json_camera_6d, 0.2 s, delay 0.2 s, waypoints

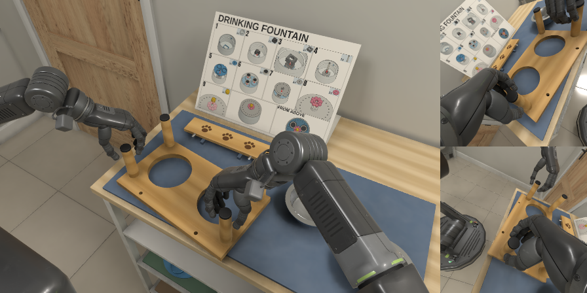R 11 142 665, -10 84 52, -81 -38 44, 38, tips 15 20 124, 21 73 125, 4 73 125, -13 74 122, -28 76 109. L -225 13 798, 9 77 63, -92 30 -24, 38, tips 15 -20 124, 21 -73 125, 4 -73 126, -13 -74 122, -28 -75 109. Base. Camera 681, -2 -70 -71
{"right": {"position": [0.011, 0.142, 0.665], "rotation": [-0.572, 0.381, -0.726, -0.814, -0.376, 0.444], "gripper": 0.038, "thumb": [0.015, 0.020, 0.124], "index": [0.021, 0.073, 0.125], "middle": [0.004, 0.073, 0.125], "ring": [-0.013, 0.074, 0.122], "little": [-0.028, 0.076, 0.109]}, "left": {"position": [-0.225, 0.013, 0.798], "rotation": [0.378, 0.561, -0.737, -0.922, 0.304, -0.241], "gripper": 0.038, "thumb": [0.015, -0.020, 0.124], "index": [0.021, -0.073, 0.125], "middle": [0.004, -0.073, 0.126], "ring": [-0.013, -0.074, 0.122], "little": [-0.028, -0.075, 0.109]}, "base": [0.000, 0.000, 0.000]}

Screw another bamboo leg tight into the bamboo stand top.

{"right": {"position": [0.011, 0.141, 0.666], "rotation": [-0.473, 0.291, -0.832, -0.868, -0.317, 0.383], "gripper": 0.038, "thumb": [0.015, 0.020, 0.124], "index": [0.021, 0.073, 0.125], "middle": [0.004, 0.073, 0.125], "ring": [-0.013, 0.074, 0.122], "little": [-0.028, 0.076, 0.109]}, "left": {"position": [-0.227, 0.014, 0.799], "rotation": [0.456, 0.427, -0.781, -0.874, 0.379, -0.303], "gripper": 0.038, "thumb": [0.015, -0.020, 0.124], "index": [0.021, -0.073, 0.125], "middle": [0.004, -0.073, 0.126], "ring": [-0.012, -0.074, 0.122], "little": [-0.028, -0.076, 0.109]}, "base": [0.000, 0.000, 0.000]}
